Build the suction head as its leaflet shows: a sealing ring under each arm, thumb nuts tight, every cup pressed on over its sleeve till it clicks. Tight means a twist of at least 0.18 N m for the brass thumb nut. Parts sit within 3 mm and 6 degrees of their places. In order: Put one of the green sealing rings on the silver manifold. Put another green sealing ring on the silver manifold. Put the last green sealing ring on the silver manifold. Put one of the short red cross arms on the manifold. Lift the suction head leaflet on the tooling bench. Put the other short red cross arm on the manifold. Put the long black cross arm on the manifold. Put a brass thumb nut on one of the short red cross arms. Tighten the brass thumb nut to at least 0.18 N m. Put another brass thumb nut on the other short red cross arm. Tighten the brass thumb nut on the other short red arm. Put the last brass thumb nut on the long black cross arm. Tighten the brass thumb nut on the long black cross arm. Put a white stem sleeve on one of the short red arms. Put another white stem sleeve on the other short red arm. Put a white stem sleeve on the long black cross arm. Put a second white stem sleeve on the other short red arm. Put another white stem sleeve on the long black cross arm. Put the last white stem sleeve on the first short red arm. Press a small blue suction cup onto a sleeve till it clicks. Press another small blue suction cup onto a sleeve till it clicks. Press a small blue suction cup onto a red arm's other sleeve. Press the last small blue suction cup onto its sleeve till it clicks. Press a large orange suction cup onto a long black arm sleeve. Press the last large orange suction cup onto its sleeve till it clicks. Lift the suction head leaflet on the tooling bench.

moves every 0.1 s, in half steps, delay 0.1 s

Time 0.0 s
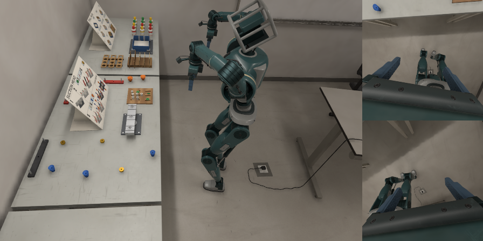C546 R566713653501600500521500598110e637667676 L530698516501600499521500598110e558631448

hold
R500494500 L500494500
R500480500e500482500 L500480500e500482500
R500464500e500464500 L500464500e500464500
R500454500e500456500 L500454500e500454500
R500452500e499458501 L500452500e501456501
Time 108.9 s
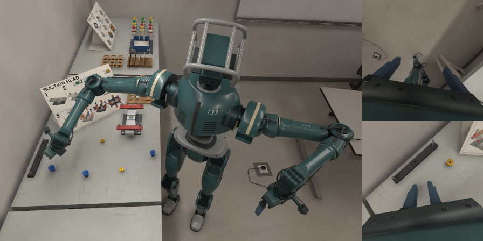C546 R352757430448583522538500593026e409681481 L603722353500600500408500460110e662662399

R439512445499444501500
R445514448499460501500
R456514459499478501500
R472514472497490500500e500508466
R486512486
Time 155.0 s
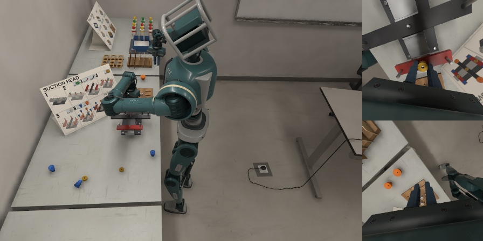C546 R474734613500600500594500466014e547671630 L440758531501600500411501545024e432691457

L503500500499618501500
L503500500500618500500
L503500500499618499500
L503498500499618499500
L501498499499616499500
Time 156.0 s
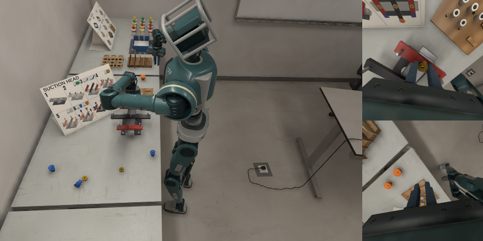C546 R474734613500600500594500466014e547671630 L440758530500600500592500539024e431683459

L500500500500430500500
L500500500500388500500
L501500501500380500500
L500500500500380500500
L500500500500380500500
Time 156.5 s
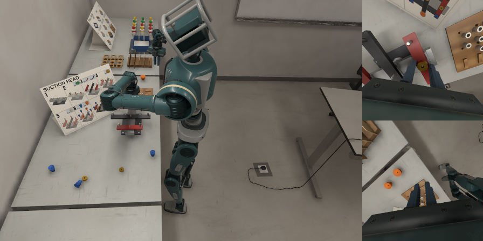C546 R474734613500600500594500466014e547671630 L441758530500600500546500589033e431684458

L500500500500378500500
L501502501500378500500
L499500501501380501500e504524496
L499500501501380501500
L500500500501380499500
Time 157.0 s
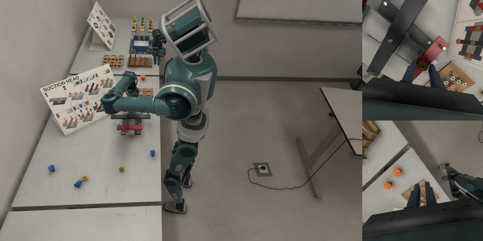C546 R474734613500600500594500466014e547671630 L440758531500600500440500580033e432689458

L500500500501380499500
L497502500500380500500
L499500501500380500500
L500500500500380500500
L499500499501380501500
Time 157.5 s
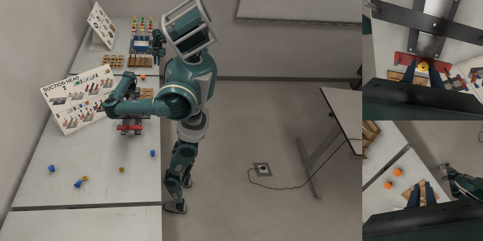C546 R474734613500600500594500466014e547671630 L440758531501600500402501482033e433694457

L499502499500380500500
L500500500500380500500
L500500500500380500500
L500500500500380500500
L500500497500378500500
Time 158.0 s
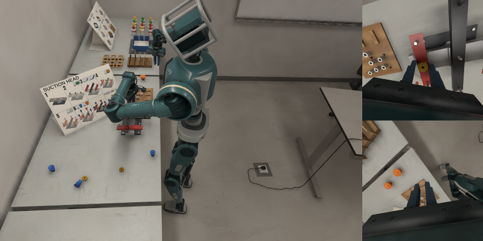C546 R474734613500600500594500466014e547671630 L440758531500600501473501404033e435700455

L501500499500378500500
L500500500500380500500
L500502500500380500500
L501502499500380500500
L501500499500388500500
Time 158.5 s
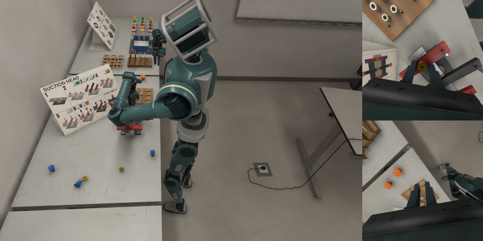C546 R474734613500600500594500466014e547671630 L440758530500600500575500434033e438707455

L501500499500430500500
L500500500499474501500
hold
hold
L500500500500546500481
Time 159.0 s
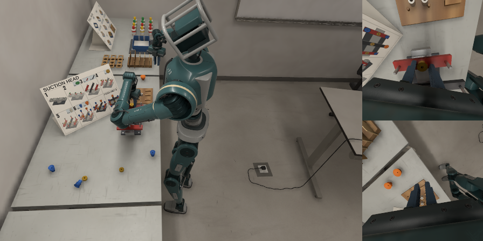C546 R474734613500600500594500466014e547671630 L440758530499600500596501471033e441711456

L500500500500590500500
L499500501500606500500
L501500501499606499500
L501500501499608499500
L501500501499608499500
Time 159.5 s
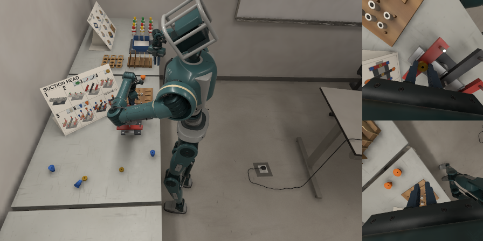C546 R474734613500600500594500466014e547671630 L440758530499600500545501411025e437706455

L501500501499608499500
L501500501499608499500
L503500500500606500500
L503500500499606501500
L503500500499608501500
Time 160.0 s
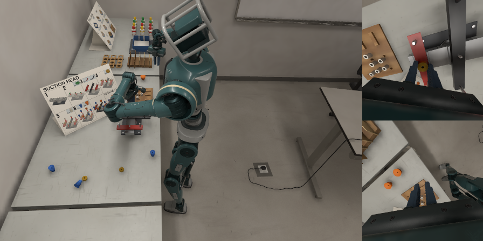C546 R474734613500600500594500466014e547671630 L440758531500600501450501414025e435699455

L503500500497608500500
L503500500497608500500
L503500500500608500500
L503500500500608500500
L503500500499604501500
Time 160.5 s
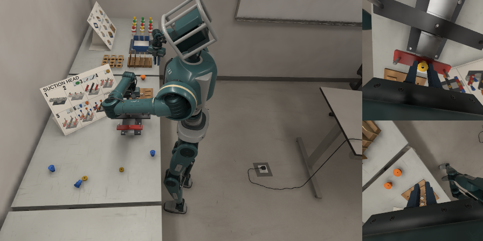C546 R474734613500600500594500466014e547671630 L440759531501600501400501496025e433693456

L503500500499588501500
L503500500500574500500
L503500500500566500500
L503498500500564500500
L503498500500564500500
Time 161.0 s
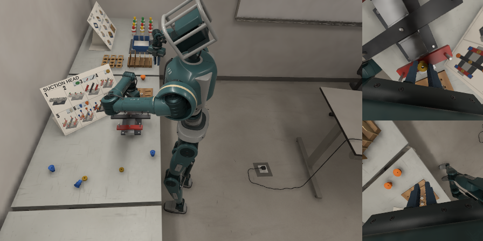C546 R474734613500600500594500466014e547671630 L440759531500600500424500565025e432690457

L503498500500564500500
L503498500500564500500
L503498500499564501500
L503498500499564501500
L503498500499564499500
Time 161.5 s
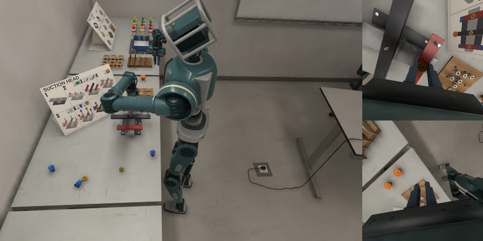C546 R474734613500600500594500466014e547671630 L440759530500600500473500596025e431687458

L503498500499564499500
L503498500499564499500
L501498499499564501500
L501498499499562501500
L501498499497548500500
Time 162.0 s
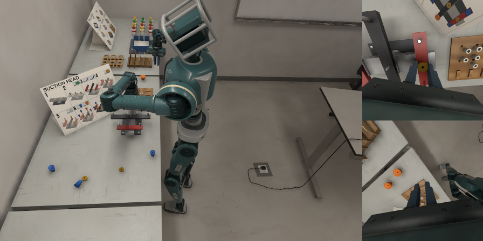C546 R474734613500600500594500466014e547671630 L440759530500600500531500595025e431685458

L503498500499532499500
L500500500500500500500
hold
hold
hold
